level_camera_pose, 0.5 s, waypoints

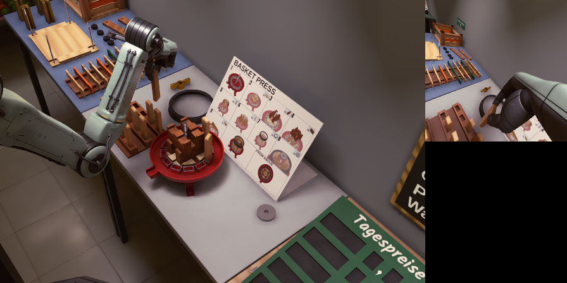R -172 853 1124, -16 98 9, 44 -1 90, 10, tips 19 36 149, 21 75 150, 8 54 76, -13 52 67. Base. Camera 1103, 0 72 70, 100 0 0
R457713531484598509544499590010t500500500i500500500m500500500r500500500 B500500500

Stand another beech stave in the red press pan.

R471714516493598516590500543000t501512497i502488497m500499501
